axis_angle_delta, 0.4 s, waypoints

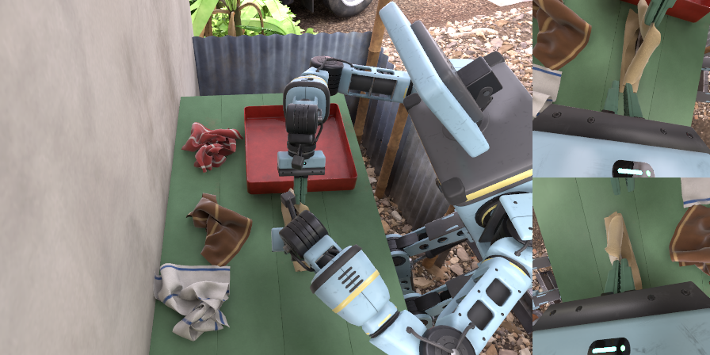R 514 31 129, 1 39 -92, 100 0 2, 2. L 542 157 122, 0 -50 -86, -100 1 0, 10. Base. Camera 642 735 974, -4 -68 -73, -100 6 0

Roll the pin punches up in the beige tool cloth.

right position: -4.5 0.1 -0.3; rotation: -0.03 1.00 -0.04 0.5; gripper: 0.0
left position: 0.1 -0.5 -0.2; gripper: 0.0
base: 0.0 0.0 0.0
